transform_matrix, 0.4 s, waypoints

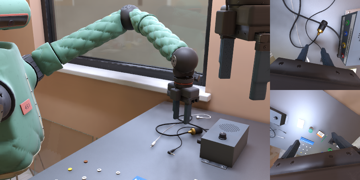R 683 -565 1240, 0 0 -100, 0 -100 0, 110. L 709 -121 978, 0 0 -100, 50 -87 0, 42. Camera 472 -983 1361, 8 95 -30, 100 -8 0
right matrix: 1.000 0.001 -0.001 0.683 0.001 -1.000 0.001 -0.565 -0.001 -0.001 -1.000 1.240; gripper: 0.110
left matrix: 0.868 0.497 -0.003 0.709 0.497 -0.868 0.001 -0.121 -0.002 -0.002 -1.000 0.978; gripper: 0.042

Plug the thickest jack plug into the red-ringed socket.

right matrix: 1.000 0.001 -0.001 0.683 0.001 -1.000 0.001 -0.565 -0.001 -0.001 -1.000 1.239
left matrix: 0.964 0.264 0.001 0.754 0.264 -0.964 0.001 -0.101 0.001 -0.001 -1.000 0.950
